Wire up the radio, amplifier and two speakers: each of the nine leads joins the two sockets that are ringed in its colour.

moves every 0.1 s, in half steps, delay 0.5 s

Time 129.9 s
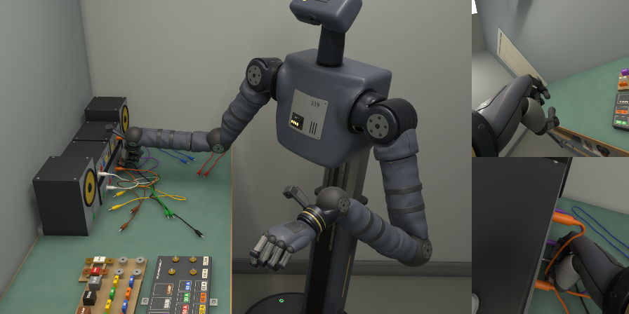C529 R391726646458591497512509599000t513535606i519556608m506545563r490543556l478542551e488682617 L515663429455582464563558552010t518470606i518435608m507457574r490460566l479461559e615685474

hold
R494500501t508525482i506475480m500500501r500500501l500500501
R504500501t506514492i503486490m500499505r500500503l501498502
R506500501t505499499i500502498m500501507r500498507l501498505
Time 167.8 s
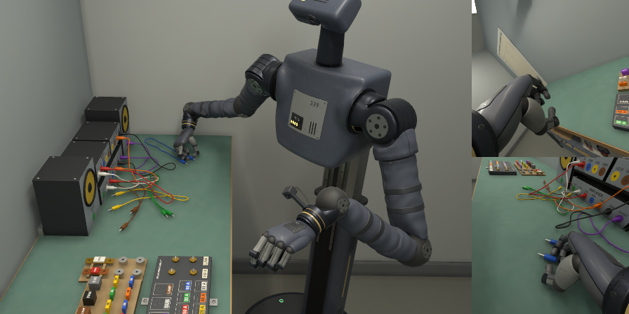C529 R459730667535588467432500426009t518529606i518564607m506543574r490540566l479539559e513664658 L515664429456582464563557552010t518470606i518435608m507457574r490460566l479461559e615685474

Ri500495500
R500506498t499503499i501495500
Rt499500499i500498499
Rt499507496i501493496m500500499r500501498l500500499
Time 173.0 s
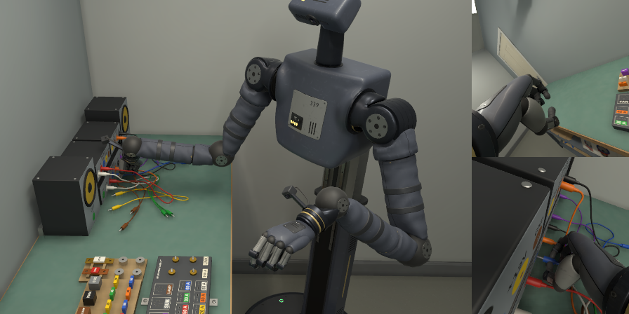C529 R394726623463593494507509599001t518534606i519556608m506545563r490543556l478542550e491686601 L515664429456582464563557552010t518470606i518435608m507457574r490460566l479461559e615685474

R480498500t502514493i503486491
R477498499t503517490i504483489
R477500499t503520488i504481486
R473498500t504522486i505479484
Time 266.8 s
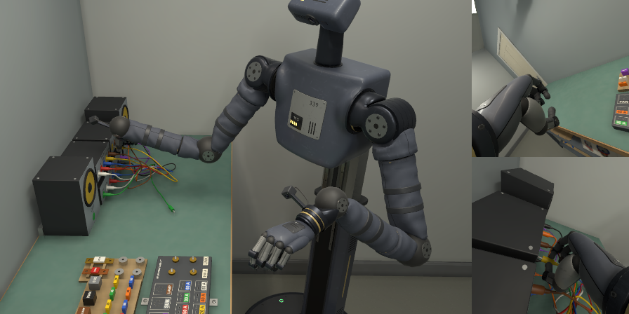C529 R396701634476595522520483597002t519533607i519555608m506545562r490543555l478542551e481681597 L514664429456582464563557552010t518470606i518435608m507457574r490460566l479461559e615685474

Rt501513492i503485490
Rt501514491i502484489
Rt502515490i504483488
hold
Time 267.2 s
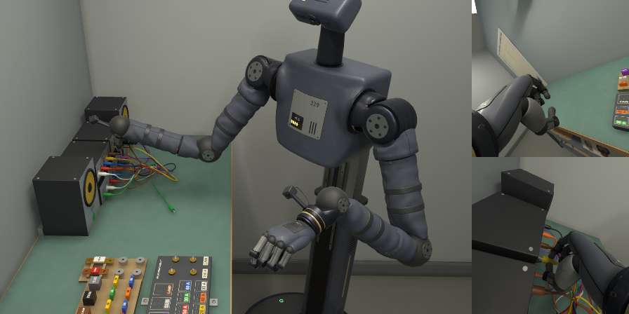C529 R395701634476595522520483597002t518533607i519555608m506545562r490543555l478542551e480680597 L515664429455582464563558552010t518470606i518435608m507457574r490460566l479461559e615685474

Rt502515491
hold
hold
hold
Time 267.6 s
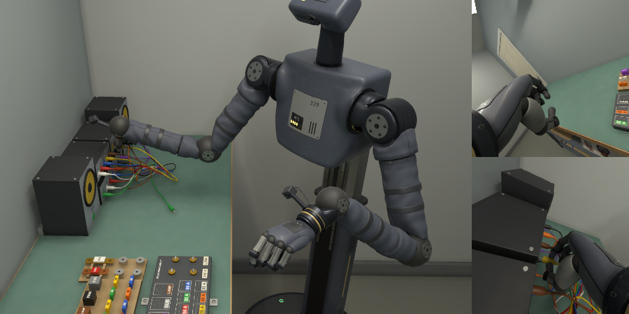C529 R395701634476595522520483597001t517534607i519555608m506545562r490543555l478542551e480680597 L515664429456582464563557552010t518470606i518435608m507457574r490460566l479461559e615685474

R504500499
R508500500
Rt501513492i504485490
R504500499t500508495i503489493
Rt499505497i502491495
hold
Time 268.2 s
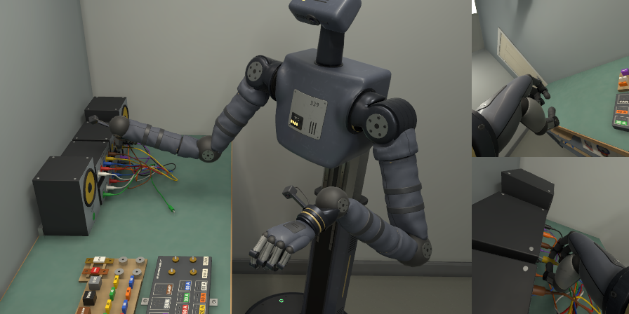C529 R395701634476595522520483597001t518534607i519555608m506545562r490543555l478542551e480680597 L515664429455582464563558552010t518470606i518435608m507457574r490460566l479461559e615685474

Rt499505496
Rt500506496
R498500498
hold
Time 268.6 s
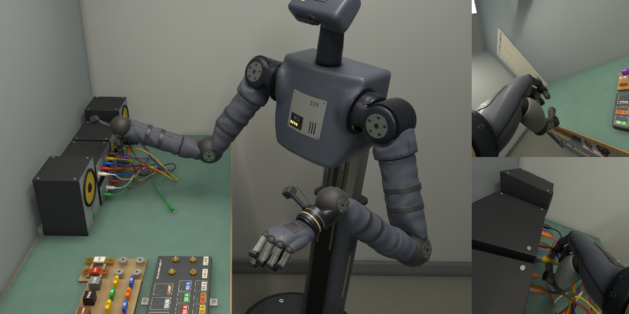C529 R396701634476595521520483597001t518533607i519555608m506545562r490543555l478542551e481681597 L514664429456582464563557552010t518470606i518435608m507457574r490460566l479461559e615685474

R499498496
R499500496
R496500499
R494500499
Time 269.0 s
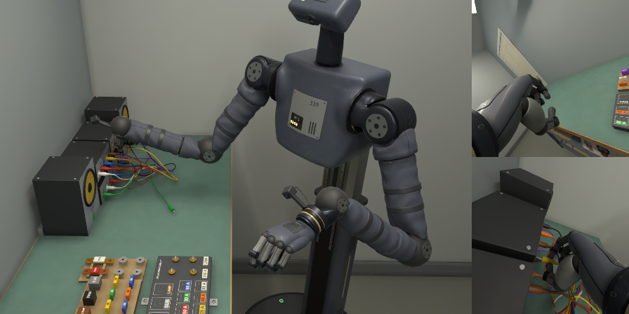C529 R396701634476595521520483597002t517533607i520555608m506545562r490543555l478542551e481681597 L514664429456582464563557552010t518470606i518435608m507457574r490460566l479461559e615685474

R494498499
hold
R498500500
hold
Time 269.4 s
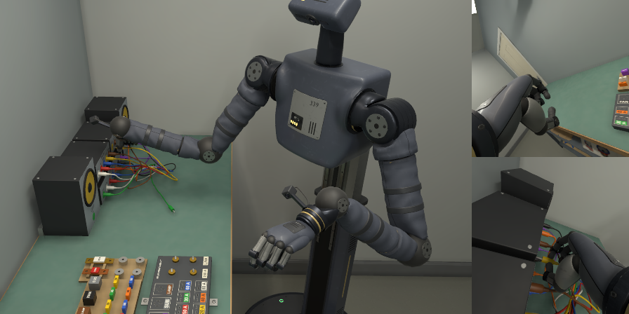C529 R396701633476595521520483597002t517533607i520555608m506545562r490543555l478542551e481681597 L514664429456582464563557552010t518470606i518435608m507457574r490460566l479461559e615685474

hold
R498500502t501507495i501489493r500500501
R497500503t501511493i502486491
R490500502t501512492
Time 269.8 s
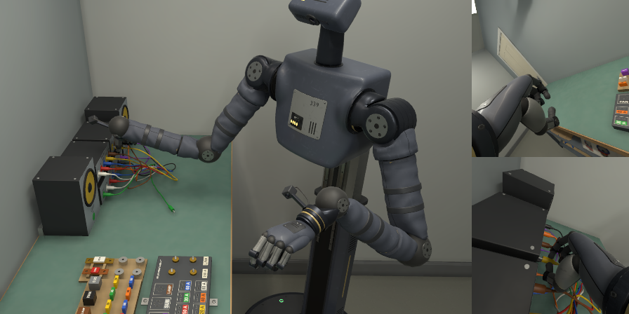C529 R395701633476595522520483597002t517533607i520555608m506545562r490543555l478542551e480680597 L514664429456582464563557552010t518470606i518435608m507457574r490460566l479461559e615685474

R486500501i502486490
R482500502t503515491i504483488
R478500503t503518489i505480485
R476500501t504520487i505478483
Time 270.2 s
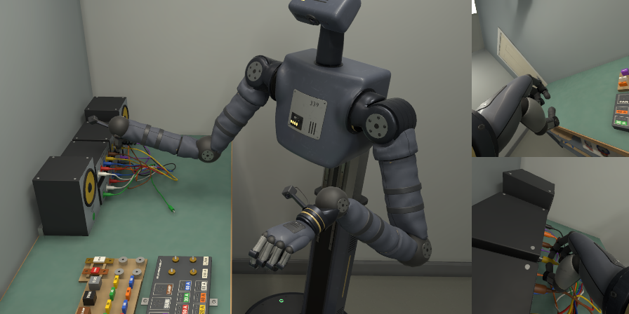C529 R395701633476595521520483597002t518533607i520555608m506545562r490543556l478542551e480680597 L515664429456582464563557552010t518470606i518435608m507457574r490460566l479461559e615685474

R476500501t505522485i506476480r499501499
R478500501t506525482i507474477
R478500501t507525482i507473476
R478500501t507525482i507473477
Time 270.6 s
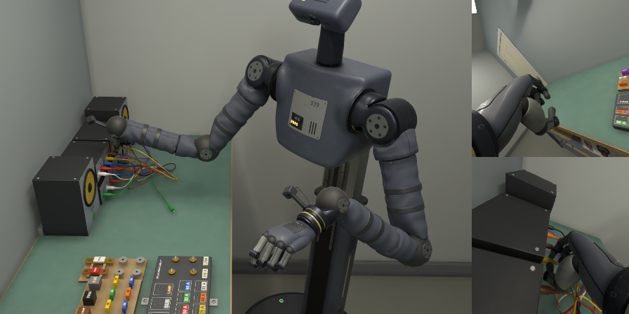C529 R393701633476595522520483597001t516534606i519555608m506545562r490543556l478542551e478679597 L515664429455582464563558552010t518470606i518435608m507457574r490460566l479461559e615685474

hold
hold
hold
hold
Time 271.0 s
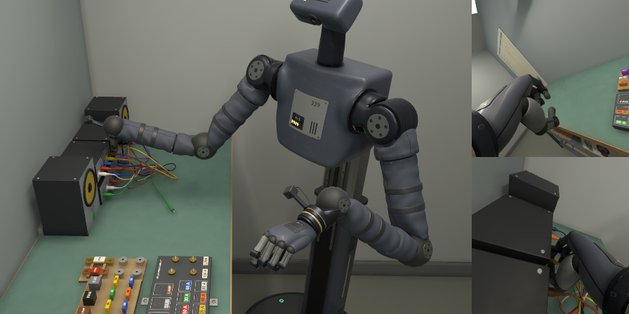C529 R391701634476595521520483597000t514535606i519555608m506545562r490543556l478542551e476677597 L515663429455582464563558552010t518470606i518435608m507457574r490460566l479461559e615685474

R494500501t505513493i504484490
R504500501t500499500i500499500
Rt500499500i500501500
R504500499t500497499i500502499
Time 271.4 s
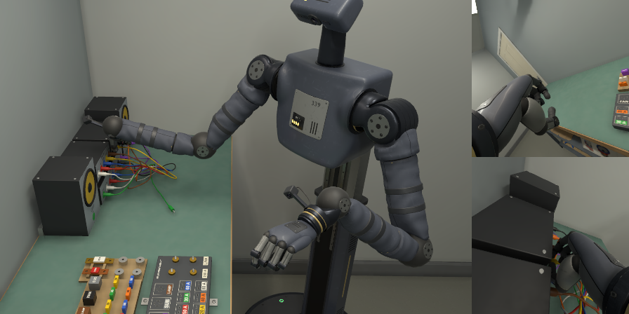C529 R390701633476595522520483597000t512536605i519556609m506545562r489543556l478542551e475677596 L515663429455582464563558552010t518470606i518435608m507457574r490460566l479461559e615685474

R518484496t500496500i500503499
R533466491t501493501i499508499m500499503r500499502l500499501
R560454485500494500500t503496500i499507499m500499506r501496504l501497503
R584456480498484500500t504499500r500499504l500499504e569542489
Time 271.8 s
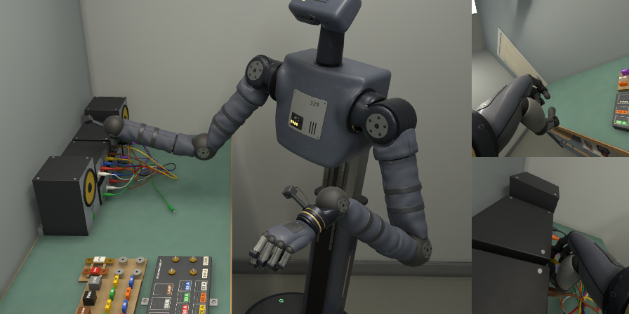C529 R390701633475594522520483597001t512535606i518557609m506545562r489543556l478542551e477678596 L514664429456582464563557552010t518470606i518435608m507457574r490460566l479461559e615685474

R576482472497464503500i500501500m500500506r500498504l501499503e591548497
R553510462497446505500t502501500i500499500m500500506r500500506l500501504e602546525
R540526459497436505500l501499504e605536561
R536530458495434505500l501499504e603520590
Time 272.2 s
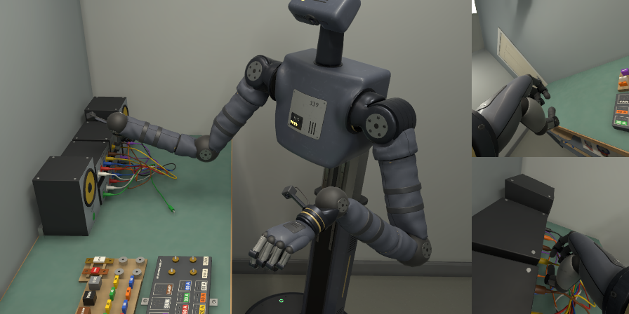C529 R397694631475595521518483597011t514528606i518564608m506544565r490542558l478540552e481681596 L514664429456582464563557552010t518470606i518435608m507457574r490460566l479461559e615685474

R535530456493434504500m500500501r500500502e598506587
R537530455493434504500m500500501l500500501e593498572
R537528453490434502500
R535528454490434502500
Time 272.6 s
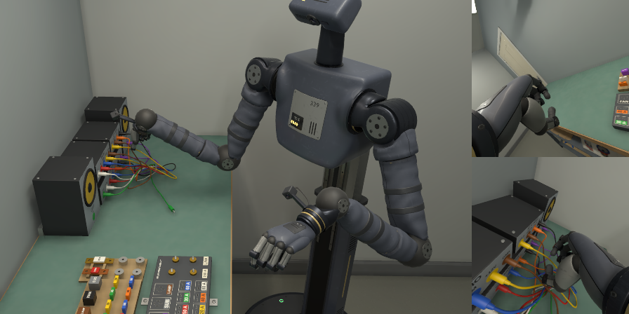C529 R410694625468594510489485598010t517529606i517565608m506544572r490540563l478540556e497689598 L515664428456582464563557552010t518470606i518435608m507457574r490460566l479461559e615685474

R534528456492434502500
R534528458492434500500e551460585
R534528456489434498500e534450593
R534530456489434498500e516444593
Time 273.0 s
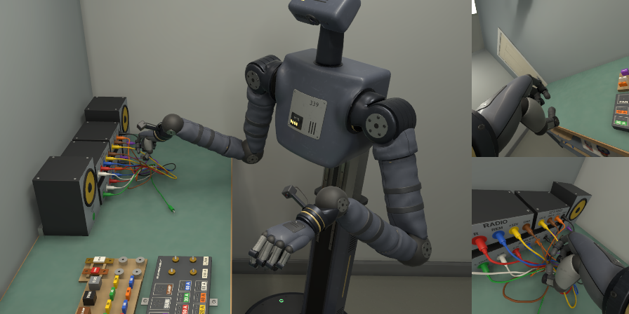C529 R419701613466593486438489578010t517530606i517565608m506544574r490540566l479539559e523691618 L515664429456582464563557552010t518470606i518435608m507457574r490460566l479461559e615685474

R533530454491434498500
R533528454493434497500
R533528454493434495500e457436577
R532530456492434493500e440440562
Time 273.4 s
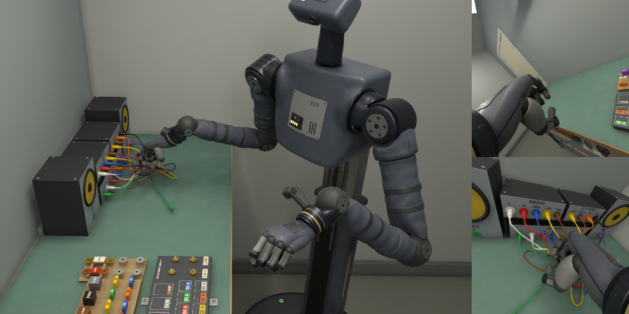C529 R427707602479592467408493540010t517530606i517565608m506544574r490540566l478539559e534683635 L515664429456582464563558552010t518470606i518435608m507457574r490460566l479461559e615684474

R530528457494436493500e427444548
R528526459495440495500e423454533
R523522466497452495500e437474513
R515514476497466497500
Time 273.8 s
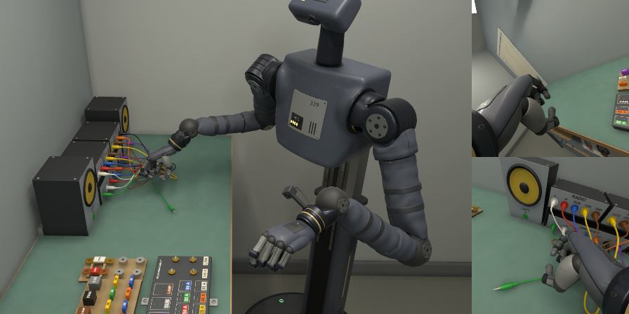C529 R436713591501590456400496491010t517530606i517565608m506544574r490540566l478539559e530670653 L515664429455582464563557552010t518470606i518435608m507457574r490460566l479461559e615685474

R506506489498482498500
R502502498500494500500
R500500500
hold
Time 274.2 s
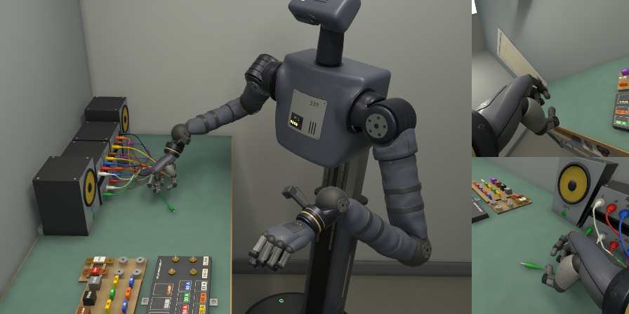C529 R443718582523588459413500450010t517530606i517565608m506544574r490540566l478539559e516661660 L514664429456582464563557552010t518470606i518435608m507457574r490460566l479461559e615685474

R500502498
R507512492500502500500
R513524485500506500500
R516536478500508500500
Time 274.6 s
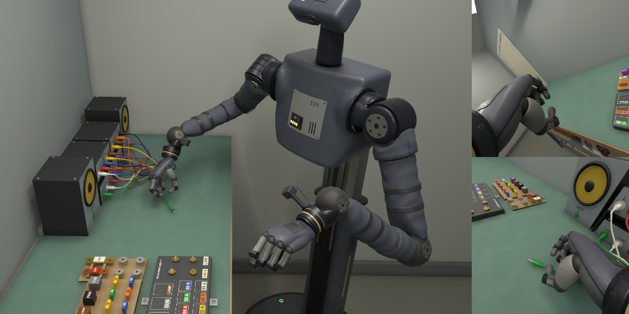C529 R444719581527588460418500443010t517530606i517565608m506544574r490540566l478539559e513660660 L515664429456582464563558552010t518470606i518435608m507457574r490460566l479461559e615685474

R517544476500506500500
R513542483500504500500
R506534491
R502518498
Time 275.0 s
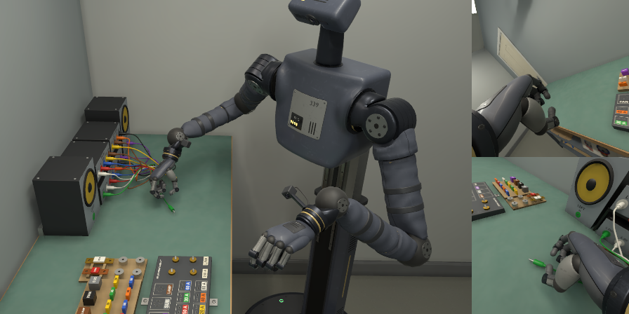C529 R445722579527588460417500445010t517530606i517565608m506544574r490540566l478539559e514662659 L514664429456582464563557552010t518470606i518435608m507457574r490460566l479461559e615685474

R502506500
hold
Rt500499501
Rt500500502
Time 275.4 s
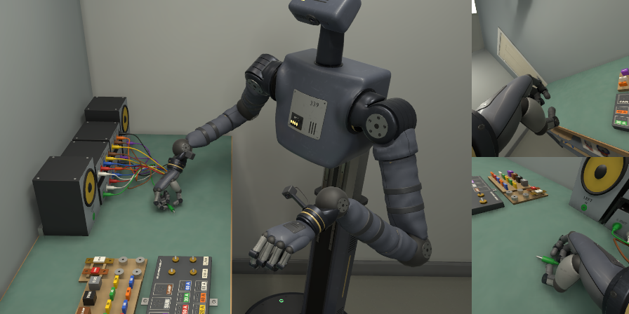C529 R448730575525588459415500447009t517530606i518564607m506544574r490540566l478539559e516667655 L514664429456582464563557552010t518470606i518435608m507457574r490460566l479461559e615685474

Rt500504501i500496501
hold
Rt500504500i501495500
Rt500503500i501495500
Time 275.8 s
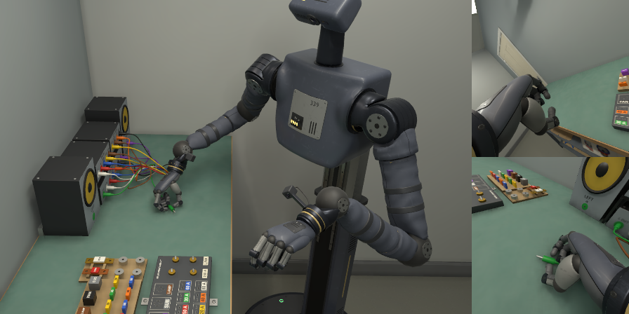C529 R448731575525588459415500447009t517530605i518564607m506544574r490540566l478539559e516667655 L515664429455582464563558552010t518470606i518435608m507457574r490460566l479461559e615685474

Ri501495500
Rt499498500i500495500
Rt500499499i500499499
Rt500507497i501493496m500500498r500500498l500500499
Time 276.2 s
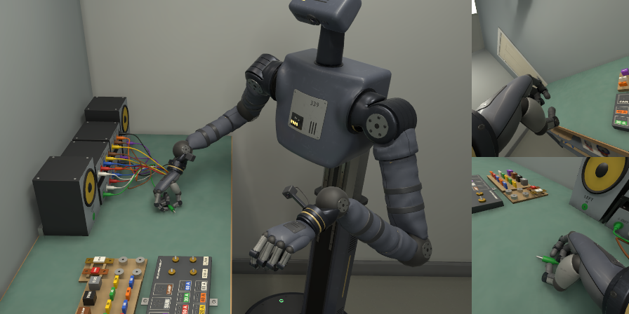C529 R448730575525588459415499447006t518532606i518562608m506544574r490540566l478539559e516667655 L515664429455582464563558552010t518470606i518435608m507457574r490460566l479461559e615685474

Rt501514494i502488493m500500497r500500497l501500497
Rt501517492i503485491m500500497r500500497
Rm500500497r500500497l501501497
Rm500500497r500500497
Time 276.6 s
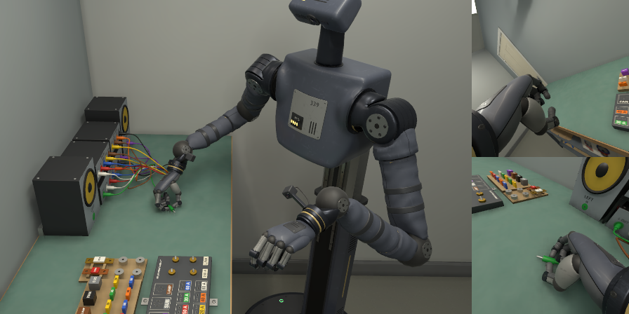C529 R448731575525588459415499447004t518532606i519558608m506544574r490540566l478539559e516667655 L515664429456582464563557552010t518470606i518435608m507457574r490460566l479461559e615685474

R500490502m500500497r500500497l501501498
R500468502m500500497r500500497l500500498
R495450495500514500500t502513493i503487493m500500497l500500498
R487448488500534502500t501508496i502491496m500500497r500501497l500500498
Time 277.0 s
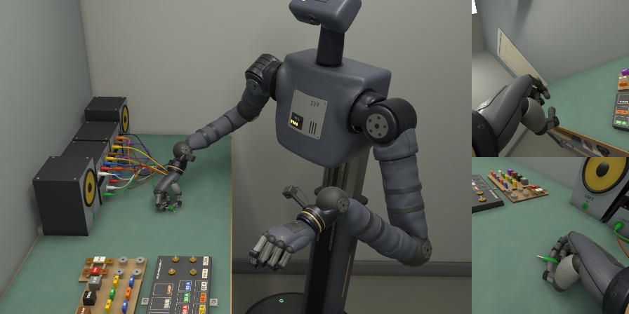C529 R448731575525588459415500447000t518535605i519557607m506544571r490540563l479539556e516667655 L515664429455582464563558552010t518470606i518435608m507457574r490460566l479461559e615685474

R480462484500550502500t501506497i501493497m500500497l500501498
R474482483501560504500r500501498
R471494480501564504500t501509496i502491495m500501498r500501498l500501499
R473498479503564503500t501511495i502489494l500501499
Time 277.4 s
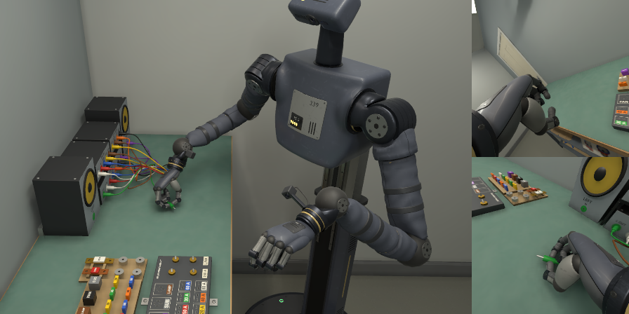C529 R448725575524588458413500451000t518535605i519557607m506544567r490540559l479540554e517666657 L514664429456582464563557552010t518470606i518435608m507457574r490460566l479461559e615685474

R473500477504564501500t501512493i502488492r499501499e545562374
R473500477504564501500t502514492i503486491r499501500e518542394
R473500477504564501500t502515491i502485490e499532408
R473500477504566501500r500501500e484526415
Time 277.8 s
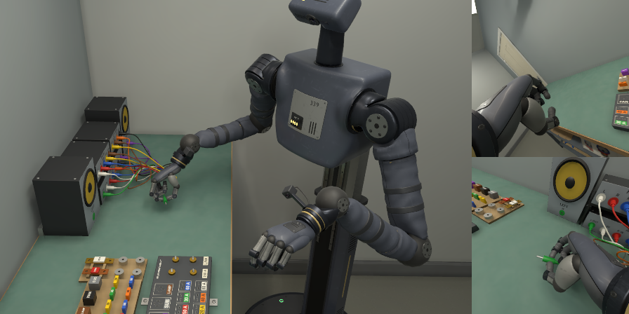C529 R443720572506588453401498485001t518535606i518557608m506544564r490541557l479541552e528675647 L515664429456582464563558552010t518470606i518435608m507457574r490460566l479461559e615685474

R473500477504566501500e465520424
R472500475504564501500e448516431
R470500476504564501500e431512435
R471498478504564501500e417504438
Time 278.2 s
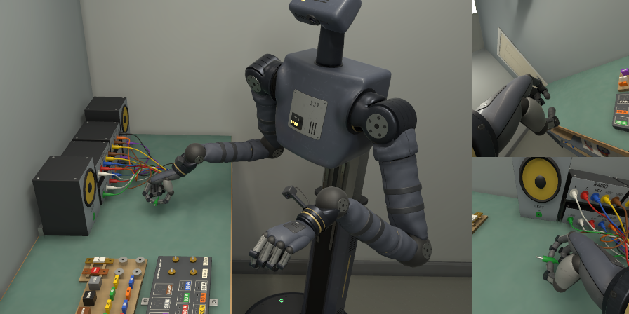C529 R436719567483589458405497532001t517535606i520557607m506545563r490542556l478542551e538689621 L515664429456582464563557552010t518470606i518435608m507457574r490460566l479461559e615685474

R471498478504564499500e407496440
R471498478504564499500e406488432
R467500478503564497500e418480411
R460502478503564497500e424468396
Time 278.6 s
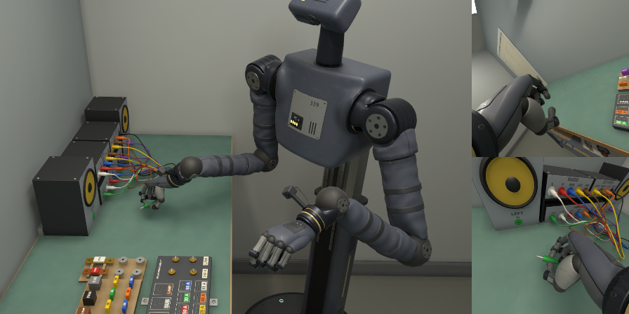C529 R428719562463590476437495577001t517535606i520557607m506545563r490543556l478542551e527694601 L515664429456582464563557552010t518470606i518435608m507457574r490460566l479461559e615685474

R442514480502550498500e423460408
R418528489502526498500e417456438
R416534498500510498500e425458465
R435528502
